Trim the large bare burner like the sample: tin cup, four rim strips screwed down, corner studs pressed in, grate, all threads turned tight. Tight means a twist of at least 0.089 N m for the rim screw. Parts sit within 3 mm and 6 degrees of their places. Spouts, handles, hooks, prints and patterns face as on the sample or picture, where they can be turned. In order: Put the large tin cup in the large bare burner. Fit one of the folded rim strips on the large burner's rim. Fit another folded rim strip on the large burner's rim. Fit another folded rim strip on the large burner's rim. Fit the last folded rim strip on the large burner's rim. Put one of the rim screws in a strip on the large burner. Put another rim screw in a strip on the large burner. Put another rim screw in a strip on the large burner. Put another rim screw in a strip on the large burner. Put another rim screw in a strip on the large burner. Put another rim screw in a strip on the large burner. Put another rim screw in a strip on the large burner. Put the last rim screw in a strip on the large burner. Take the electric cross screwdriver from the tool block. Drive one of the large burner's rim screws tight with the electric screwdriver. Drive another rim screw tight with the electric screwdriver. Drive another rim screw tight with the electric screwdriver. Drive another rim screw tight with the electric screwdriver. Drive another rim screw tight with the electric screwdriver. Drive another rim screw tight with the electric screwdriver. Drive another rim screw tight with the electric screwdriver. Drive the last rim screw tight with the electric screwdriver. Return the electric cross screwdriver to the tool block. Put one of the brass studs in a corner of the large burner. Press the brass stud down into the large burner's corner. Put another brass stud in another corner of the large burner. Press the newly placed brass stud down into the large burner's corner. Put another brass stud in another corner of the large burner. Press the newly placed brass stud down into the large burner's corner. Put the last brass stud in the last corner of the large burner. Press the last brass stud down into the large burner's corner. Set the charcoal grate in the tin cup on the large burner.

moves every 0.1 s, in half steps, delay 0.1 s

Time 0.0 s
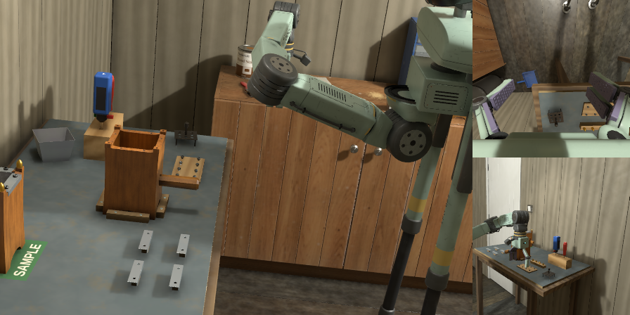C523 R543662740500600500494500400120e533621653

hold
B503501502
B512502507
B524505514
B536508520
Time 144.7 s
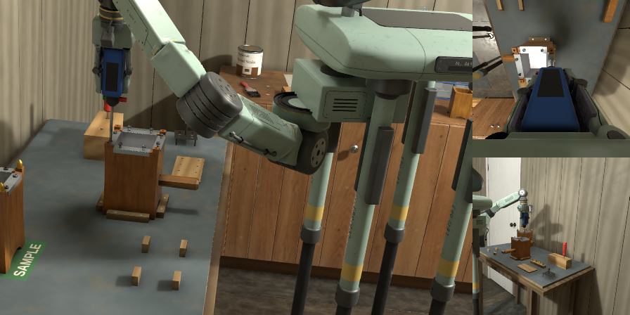C523 R445624626500599511400499503041e499609563

hold
hold
hold
hold
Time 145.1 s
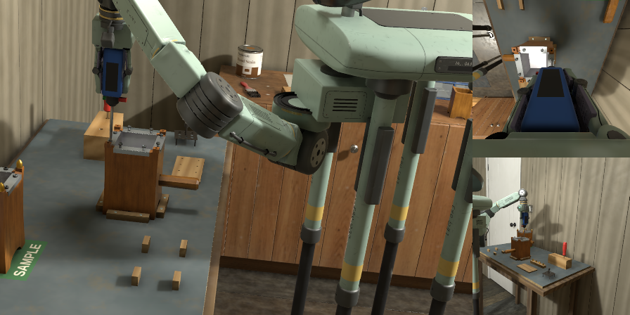C523 R445624626500599511400500502041e499609563

hold
hold
R500506502
R500502502
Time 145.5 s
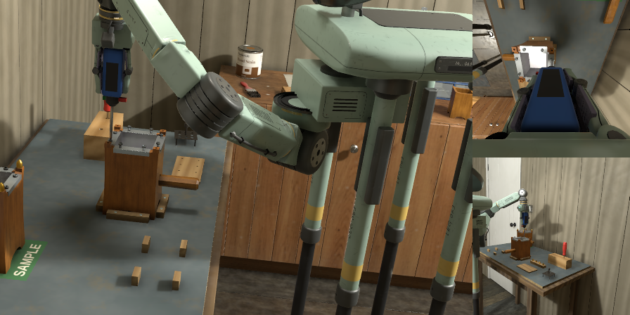C523 R445624626500599511400500502041e499609563

R500500502498496500500
R500498500500488500500
R500492500500488500500
R500484500
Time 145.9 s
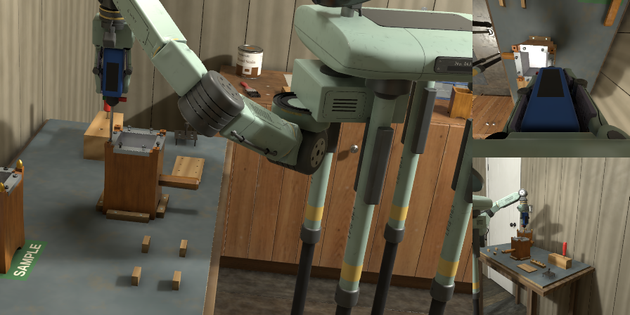C523 R445623626499599511400500496041e500608563

R500480502
R502482498500502500500
R512488486500506500500
R525494473500508500500
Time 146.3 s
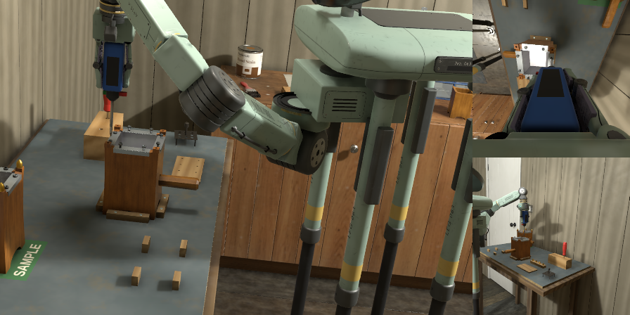C523 R446620625499599511400500497041e501607564

R532498466500510500500
R530500468500510498500e529506476
R518506480500506498500e520502485
R505510493
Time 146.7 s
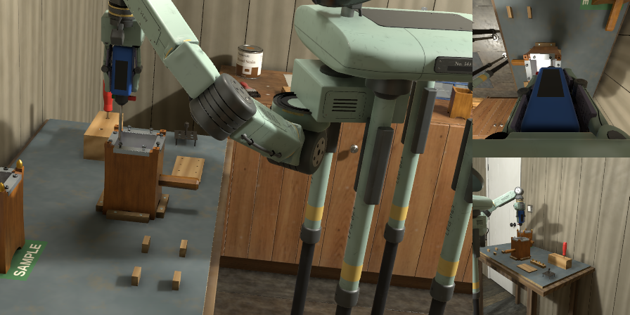C523 R451621618500599511400500503041e506608559

R500514500
R500514500
R500512500
R498514500
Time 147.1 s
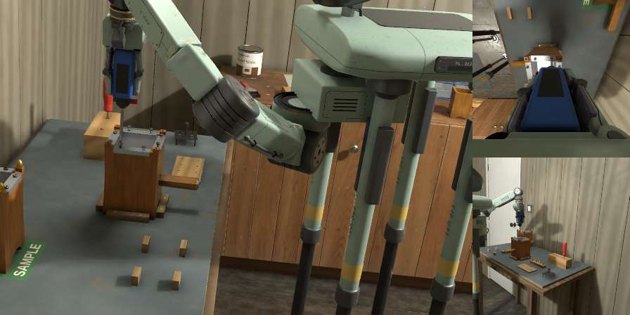C523 R452622618500599511400499504041e507609558

R498514500
hold
R498514500
R498514500
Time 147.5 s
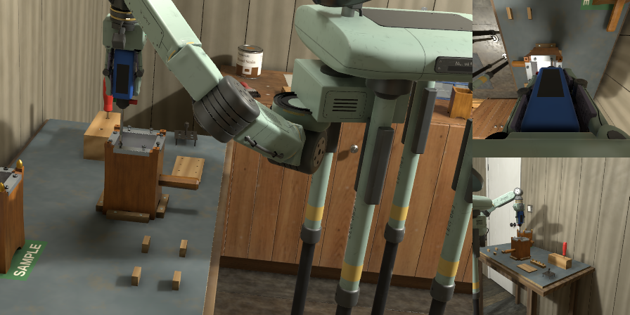C523 R452622618500599511400499504041e507609558

R498514500
R498514500
R498514500
R498514500
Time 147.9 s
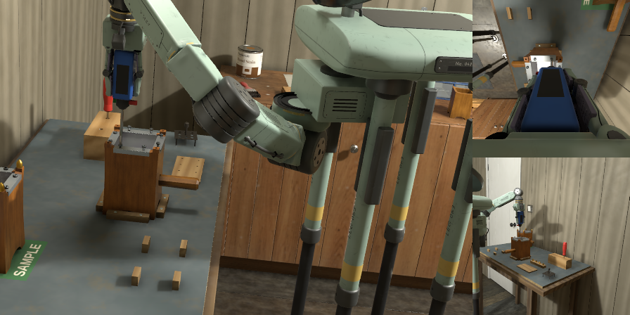C523 R452622619500599511400499504041e507609558

R498514500
R498514500
R498514500
R498514500
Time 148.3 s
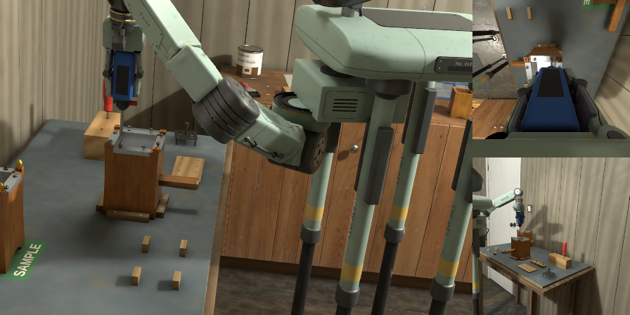C523 R452623619500599510400499504041e507609558

R498514500
R498514500
hold
R498514500
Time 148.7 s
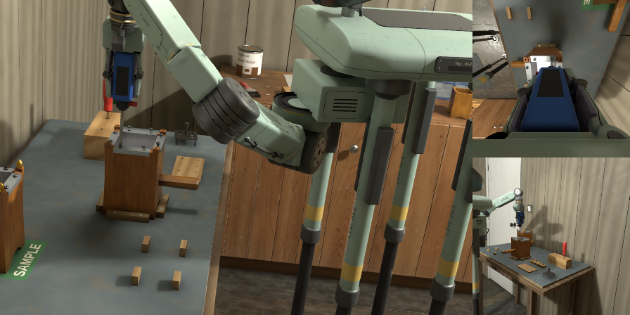C523 R452623619500599510400499504041e507609558

hold
R498514500
hold
R498514500
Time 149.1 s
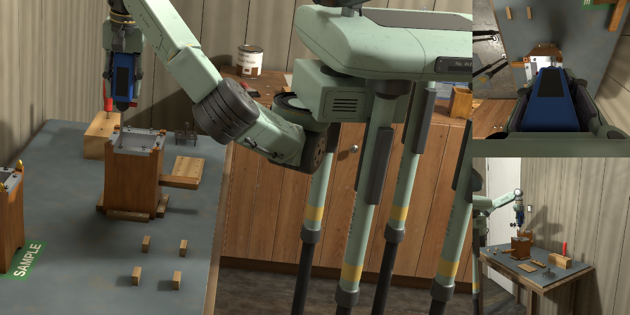C523 R452624619500599510400500504041e507610558

hold
hold
hold
hold
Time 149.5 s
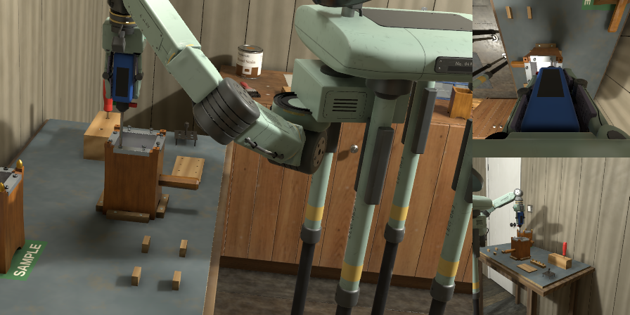C523 R452624618500599511400500502041e507610558

hold
R500512500
hold
R500510500
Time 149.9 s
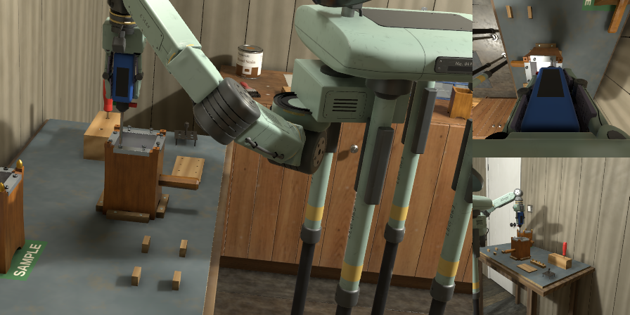C523 R452624618500599511400499502041e507610558

R498504500
R498500500500498498500
R500500500500490500500
R500496500500488500500
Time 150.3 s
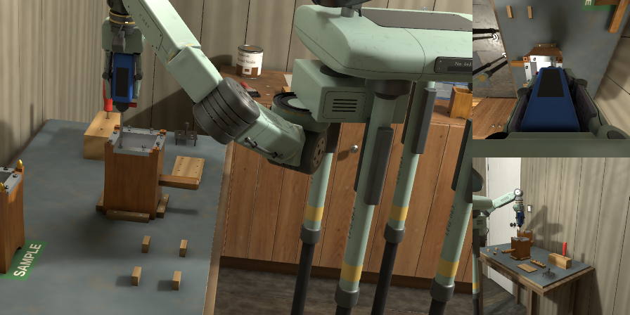C523 R451624618500599511400500499041e507609558

R500488500
R500482500
R500480502
R506484501
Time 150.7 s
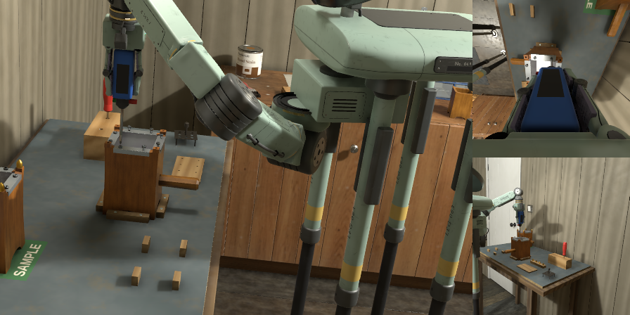C523 R451621619500599511400500496041e508607559

R516492500500502500500
R534496498500506500500
R552498495500508500500
R556498497500510500500e540496481
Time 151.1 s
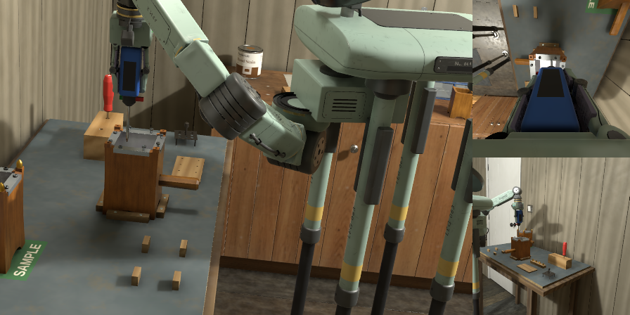C523 R458620618500599511400500500041e512607556

R542498499500508500500e539488487
R526502499e527490492
R510508499
R502512500
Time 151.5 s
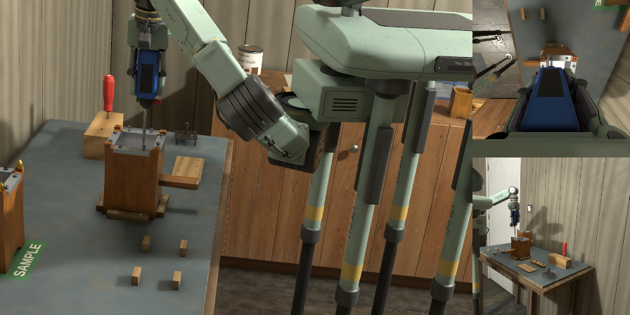C523 R464621618500599510400500503041e518606554

R500514500
R500512500
R498514500
hold
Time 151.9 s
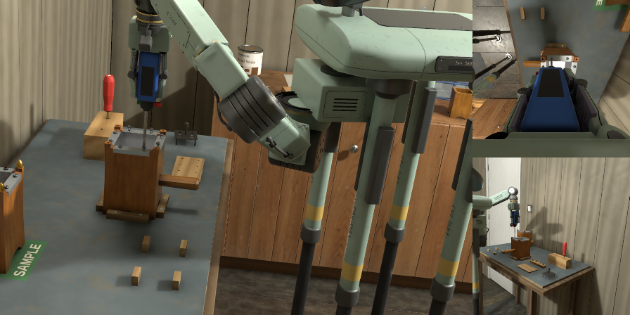C523 R465622618500599511400499503041e518606554

hold
R498514500
hold
R498514500
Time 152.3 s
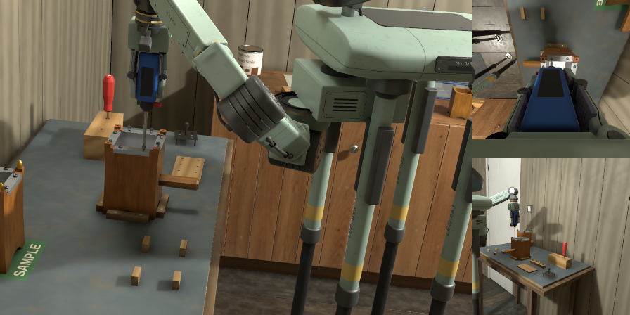C523 R465622618500599510400499503041e518606554

R498514500
R498514500
R498514500
R498514500
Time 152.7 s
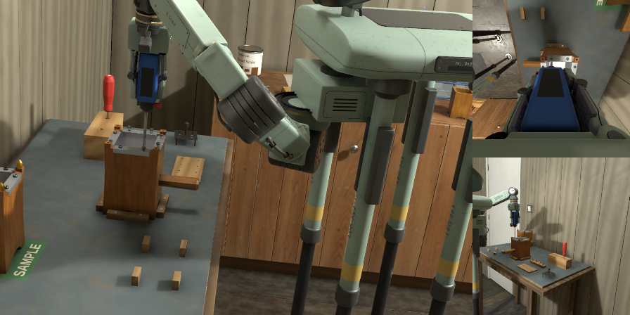C523 R465622618500599510400499503041e518606554

R498514500
R498514498
R498514498
R498514500
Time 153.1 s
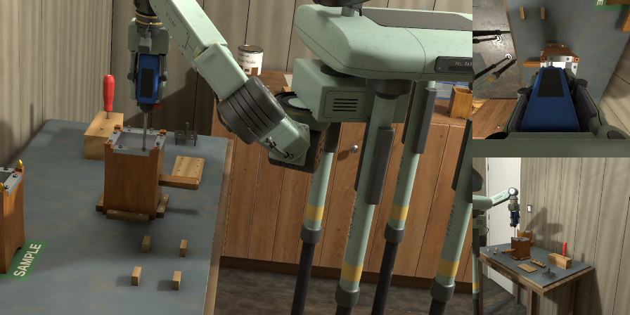C523 R465623618500599511400499503041e518607554

R498514500
R498514500
hold
R498514500
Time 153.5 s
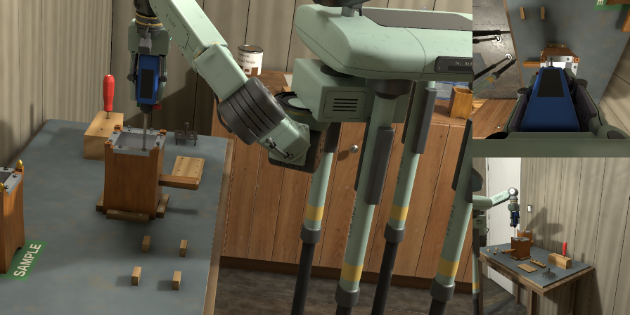C523 R465623618500599510400499503041e518607554

hold
R498514500
hold
hold
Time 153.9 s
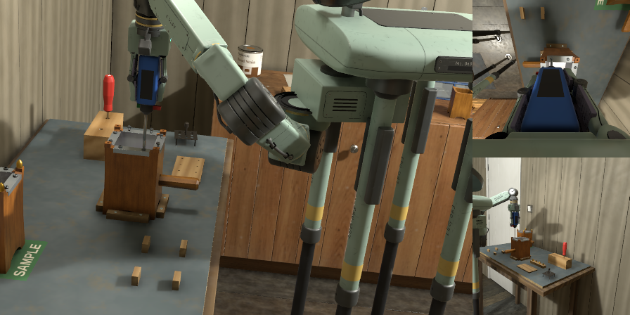C523 R465624618500599510400499503041e518607553

hold
hold
hold
hold
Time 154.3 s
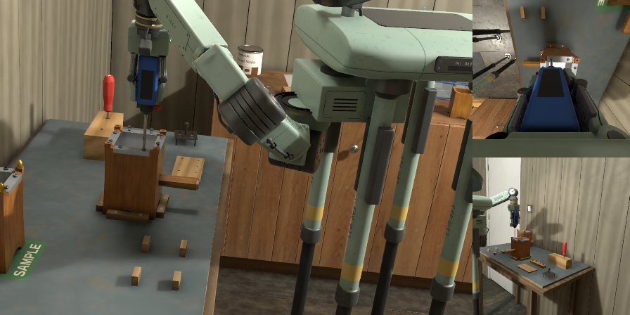C523 R465624618500599511400500501041e518607553

hold
hold
R498506500
R498502500
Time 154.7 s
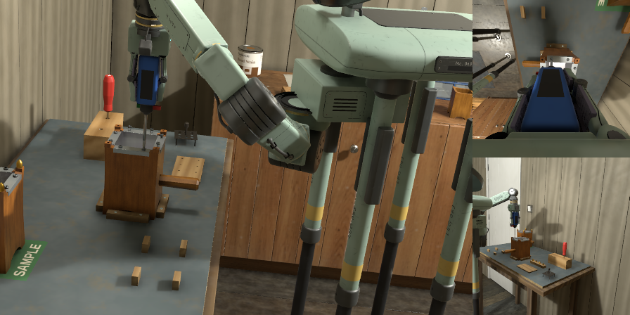C523 R465624618500599511400500502041e518607553

R500500500500496500500
R500498500500488500500
R500492500500490500500
R500484500
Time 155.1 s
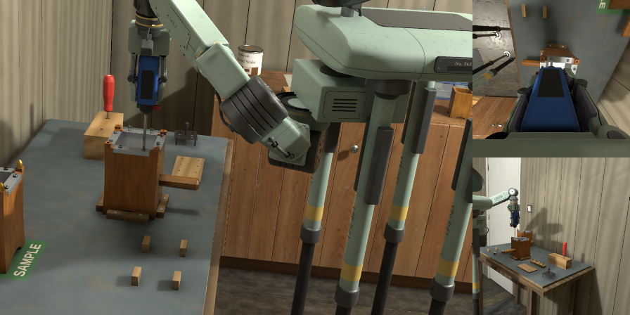C523 R464623618499599511400500496041e519606554

R500480500
R502482502
R514488512500504500500
R527494525500508500500
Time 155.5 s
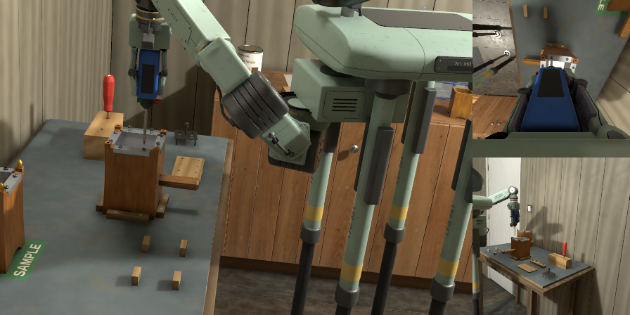C523 R465620619500599511400500497041e519604555

R534498530500510500500
R532500528500510500500
R520504518
R507510507e494510497
